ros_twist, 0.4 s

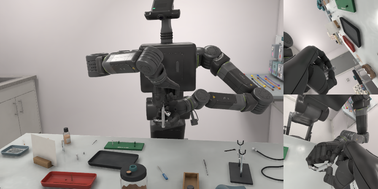R 443 -37 217, -4 2 -100, -85 53 5, 7, tips 18 31 106, 18 63 108, 6 44 74, -10 40 66, -21 39 60. L 450 -47 150, 92 -34 -22, 34 94 0, 0, tips 18 -35 106, 19 -55 108, 7 -45 62, -11 -43 55, -23 -42 51. Base. Camera 1377 -71 502, -97 -5 -24, -4 100 -4

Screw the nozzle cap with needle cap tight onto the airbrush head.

right_twist: {linear: {x: -0.006, y: 0.000, z: 0.000}, angular: {x: -0.01, y: 0.03, z: 1.28}}
right_gripper: {position: 0.008}
right_thumb: {thumb_x: 0.000, thumb_y: 0.000, thumb_z: 0.000}
right_index: {index_x: 0.000, index_y: 0.000, index_z: 0.000}
right_middle: {middle_x: 0.000, middle_y: 0.000, middle_z: 0.000}
right_ring: {ring_x: 0.000, ring_y: 0.000, ring_z: 0.000}
right_little: {little_x: 0.000, little_y: 0.000, little_z: 0.000}
left_twist: {linear: {x: 0.000, y: 0.001, z: 0.000}, angular: {x: 0.00, y: 0.00, z: 0.00}}
left_gripper: {position: 0.000}
left_thumb: {thumb_x: 0.000, thumb_y: 0.000, thumb_z: 0.000}
left_index: {index_x: 0.000, index_y: 0.000, index_z: 0.000}
left_middle: {middle_x: 0.000, middle_y: 0.000, middle_z: 0.000}
left_ring: {ring_x: 0.000, ring_y: 0.000, ring_z: 0.000}
left_little: {little_x: 0.000, little_y: 0.000, little_z: 0.000}
cmd_vel: {linear: {x: 0.000, y: 0.000}, angular: {z: 0.000}}
